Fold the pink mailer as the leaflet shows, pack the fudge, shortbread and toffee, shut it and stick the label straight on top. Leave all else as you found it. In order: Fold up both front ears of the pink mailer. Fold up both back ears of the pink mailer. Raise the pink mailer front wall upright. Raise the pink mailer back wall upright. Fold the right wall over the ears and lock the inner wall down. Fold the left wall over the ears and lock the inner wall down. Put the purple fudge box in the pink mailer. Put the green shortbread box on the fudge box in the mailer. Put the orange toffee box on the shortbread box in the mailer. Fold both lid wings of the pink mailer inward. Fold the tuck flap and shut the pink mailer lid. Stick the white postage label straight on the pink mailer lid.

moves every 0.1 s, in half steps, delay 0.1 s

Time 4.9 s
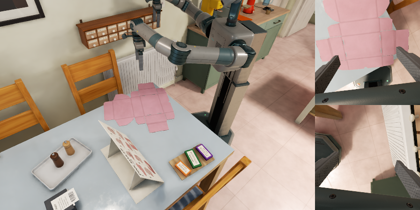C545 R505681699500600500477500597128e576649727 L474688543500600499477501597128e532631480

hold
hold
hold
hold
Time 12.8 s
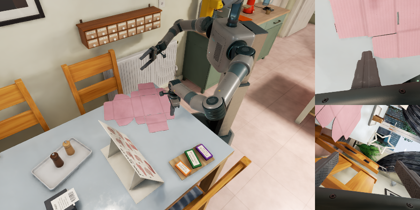C545 R476717588441518421520409464128e559691712 L531760492500600500479500598000e573670421

R641432339524410598500
R657458362524410598500
R664484385525412597500e433504452
R664512411526412595500e436502452
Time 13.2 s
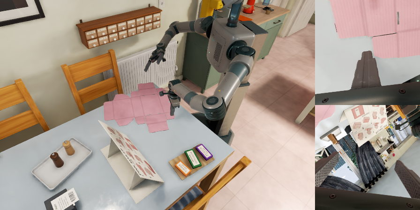C545 R501709562482508402580444480128e549692705 L531760492500600500479500598000e573670421

R656536436527414594500e436496452
R644558461529416592500e436488452
R625574485528418589500e436484452
R603586506529420585500e438478453
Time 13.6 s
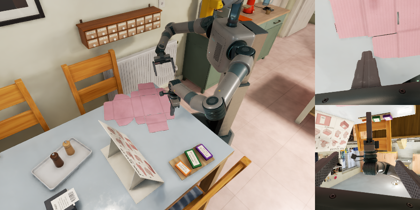C545 R526717554521525406598494521128e539691698 L531760492500600500479500598000e573670421

R580594525532422582500e439474451
R556598539533426577500e442470454
R533598552532428575500e447470455
R511592560535432569500e448466456
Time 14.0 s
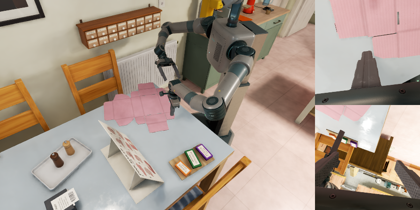C545 R537734559540555427573529562128e529686691 L531760492500600500479500598000e574671421

R490584567534436566500e453466457
R472574570534442560500e456462459
R460564573535446556500
R450552572534450550500
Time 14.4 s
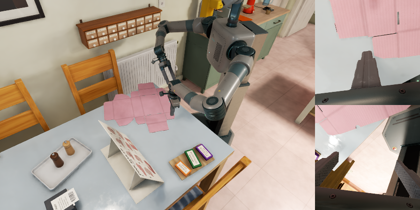C545 R534748571536581455534534588128e522680684 L531760492500600500479500598000e574670421

R442540569534454547500
R439530564532460543500
R438520558529464541500e473464473
R440512552527468537500e476468476
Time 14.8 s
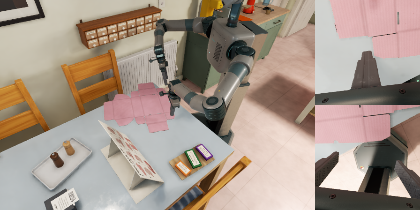C545 R523754582521595478502522598128e518675680 L531760492500600500479500598000e574670421

R444506547525472530500e479472475
R448500543523478526500e483478479
R454498535518482522500e487480482
R462496528516484518500
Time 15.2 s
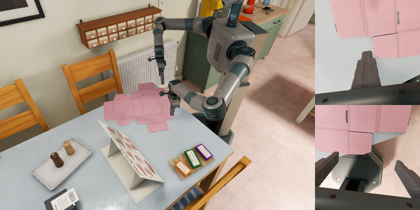C545 R514755589507600493485508599128e515671677 L531760491500600500479500598000e574670421

R471494520512488514500
R480494515510492510500
R490496510
R496498505
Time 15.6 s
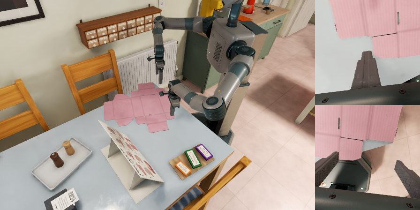C545 R509754592501600500479500598128e514669675 L531760491500600500479500598000e574670421

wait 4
R503498500
R504496501
hold
hold
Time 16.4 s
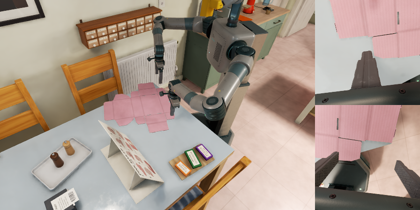C545 R509754592500600500479500598128e514669675 L531760492500600500479500598000e574670421

R503498500
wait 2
R500518500500500500466 L498532499
R500540500500500500460 L494562498
R498556499500500500460 L494582498
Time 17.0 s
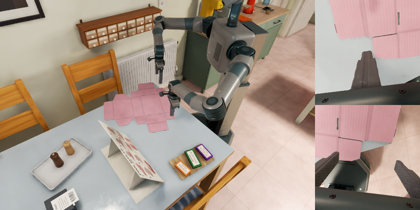C545 R509757592501600500479500598096e514670675 L531764491500600500479500598000e573673422

R498560499500500503460 L491576498500500500500
R498560499500500503460 L496558499
R501558498499500502460 L498540499
R500556500500500500460 L502522501
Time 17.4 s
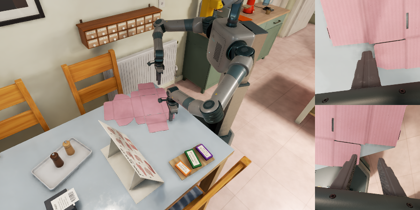C545 R509767592500600500479500598019e514676673 L530776491500600500479500598000e573679424

R500554500500500500481
R498546499
R501538498
R501522498
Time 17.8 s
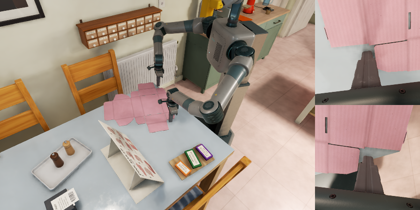C545 R509776592500600500479500598000e515681672 L530777491500600500479500598000e573680424

hold
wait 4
R502502501 L502502501
R502506501 L502506501
hold
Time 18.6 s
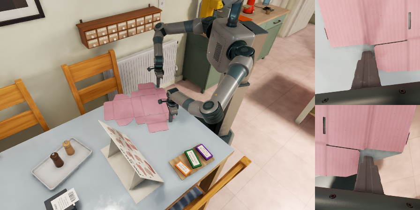C545 R509777592500600500479500598000e515682672 L530777491500600500479500598000e573680424

hold
R503504487 L498504512
R504502475 L495500519
R506500474 L495500522
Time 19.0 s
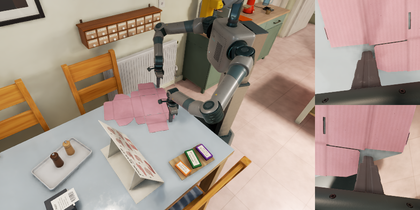C545 R509777591500600501479499598000e515682670 L530777491500600500479500598000e572681425

R504500483 L496500515
R502494491 L499494504
R502486491 L499486504
R503476490 L499476507e494482498
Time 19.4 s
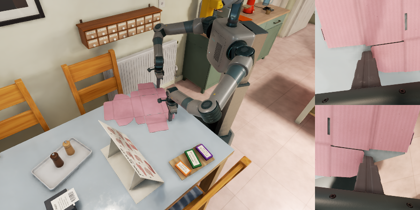C545 R509777590500600501479499598000e514682669 L529777493500600499479501598000e571681426

R506466489 L500466510
R506462487 L500462516
R505460484 L499462517
R504470485 L500472516
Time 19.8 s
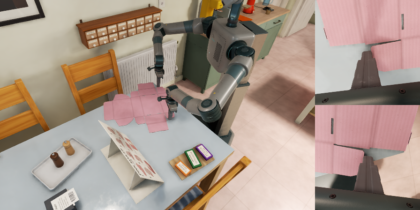C545 R509772589500600501479498598000e513680669 L529772494500600499479501598000e570677425

R503488490 L501490508
R499528507e505508507 L505528491
R497558523 L506558477
R498556522 L507556478
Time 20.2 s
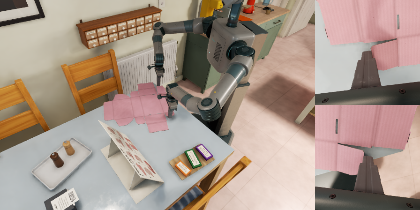C545 R509772589500600501479499598000e513680669 L529772494500600499479501598000e571678425

R498530512 L504530488
R502504494 L501506506
R504500485 L499500517
R505500484
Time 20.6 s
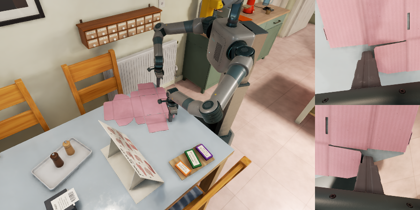C545 R509777590500600500479500598000e514682670 L529777492500600500479500598000e572680425

R504498488 L500498513
R502488491 L500488510
R503474490 L498474512
R504458483 L498458519
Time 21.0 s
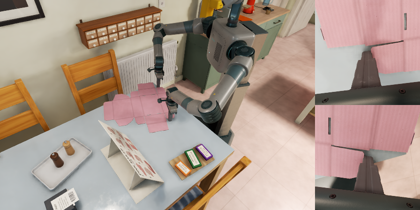C545 R509776589500600501479499598000e513681669 L529776493500600499479501598000e571680425

R507448475 L497448526
R510446465 L495446535
R511448458 L493448543e468474518
R513454449497500500500 L492454552e462480526
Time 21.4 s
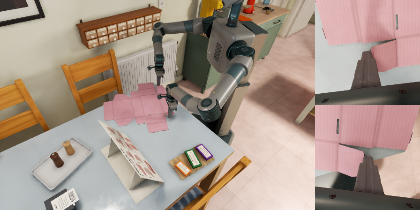C545 R510768586500600501479499598000e511678666 L528768497500600499479501598000e568676427

R513464442496500499500 L489462558504500501500
R517476431491500498500 L487476571509500502500
R517488421487500497500 L486488578513500503500
R519504418481500498500 L485506583517500504500
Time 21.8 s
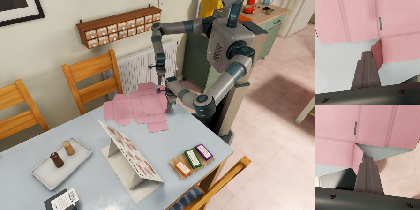C545 R512763575500600498479502598000e508678659 L526762507499600502479498598000e562675432

R521522419480500497500 L486522581519500505500
R518538430484500498500 L487540571517500504500
R513550442488500498500 L489550558e485544534
R510558459 L493558543e485536532
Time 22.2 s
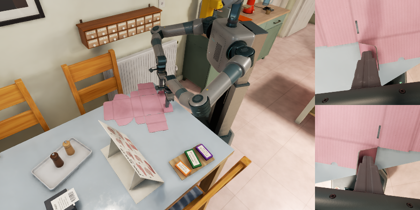C545 R515767562502599489479512597000e508684652 L523767520498599512479488597000e559682437

R507558472 L498558529e489536530
R506542487 L499542517502500501500e496526517
hold
R502498501 L500500500500500500510
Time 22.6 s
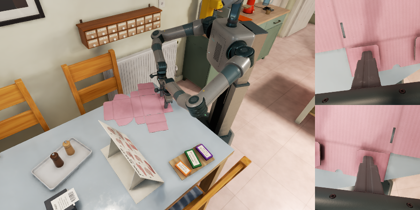C545 R515775558502599487479513597000e509689649 L523774524497599513479487597000e558686440

L500504500500500500505
hold
hold
L503498500500500500500
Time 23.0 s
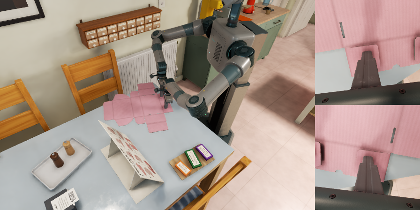C545 R515775558503599487479514597000e509689649 L522775524497599513479486597000e558686440

R502496501 L503496500
R499474507 L502474494
R495442516 L500442484
R491412531504500501500 L502412471496500499500
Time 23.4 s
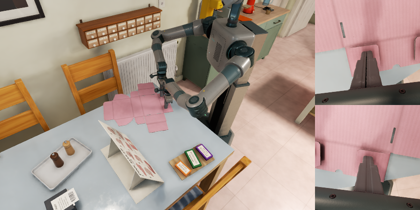C545 R515773558503599487479514597000e509687651 L523773524497599513479486597000e558684439

R488398541509500502500 L505398458491500498500
R468414549512500502500 L490414446490500497500
R441440548513500500500 L464440433487500497500e498442483
R409474543512500502500 L433474423490500497500
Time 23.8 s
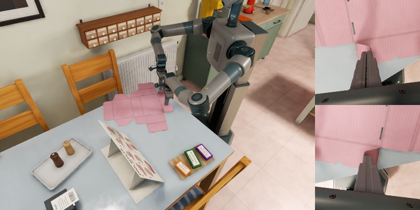C545 R512758565501600491479509597000e507676656 L522757516498600509479491597000e559674434

R386498540509500502500 L411498419491500498500
R375512538506500502500 L399514414494500498500
R368516537506500502500 L395518413494500501500
R368516537 L395518413494500501500e485500516
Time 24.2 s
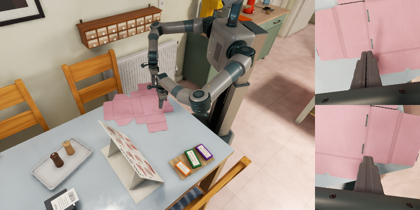C545 R492757572501600496479504598000e507673657 L507757502500600504479496598000e558671434

R369518536506500502500 L395518413494500501500e474498526
R370520537 L394518415494500501500
R374524535505500504500 L397522418494500501500
R399546530 L419546435
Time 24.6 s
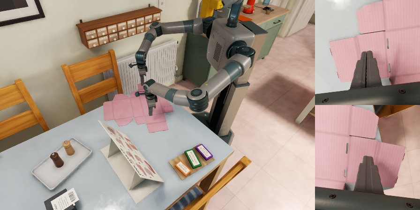C545 R470761578501600499479501598000e505673653 L489761488501600502479498598000e554671439

R434574519503500502500 L448574456496500502500
R470572509 L476572478
L493546492
R500514500
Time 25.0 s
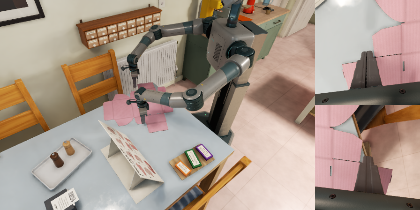C545 R458771581501600500479500598000e505679648 L479771480501600500479500598000e552678444

hold
hold
hold
hold
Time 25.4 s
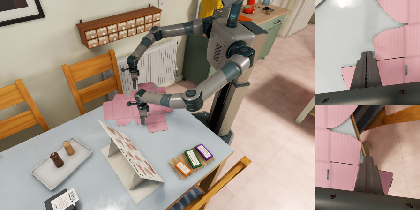C545 R458772581500600500479500598000e505679648 L479772480500600500479500598000e552678444

hold
L502498501
L500498503
hold
hold
